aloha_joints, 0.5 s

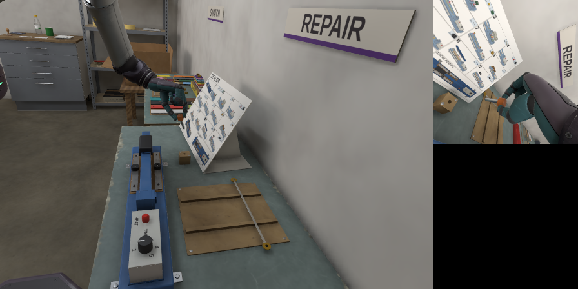R joints -7 66 39 96 59 -77 -73, 594 183 199, 27 -48 -84, 95 0 31, 6, tips 16 32 124, 16 61 125, 7 45 63, -10 43 56, -22 42 51. Torso joints 848. Base. Camera 497 -621 511, 25 86 -45, 97 -24 8
[-0.121, 1.148, 0.686, 1.679, 1.030, -1.345, -1.271, 0.06, 0.016, 0.032, 0.124, 0.016, 0.061, 0.125, 0.007, 0.045, 0.063, -0.010, 0.043, 0.056, -0.022, 0.042, 0.051, 0.848, 0.000, 0.000, 0.000]

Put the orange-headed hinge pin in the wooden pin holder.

[-0.221, 1.365, 0.620, 1.360, 1.110, -1.138, -1.750, 0.00, 0.017, 0.046, 0.120, 0.018, 0.046, 0.120, 0.007, 0.045, 0.063, -0.011, 0.042, 0.057, -0.021, 0.041, 0.051, 0.848, 0.000, 0.000, 0.000]
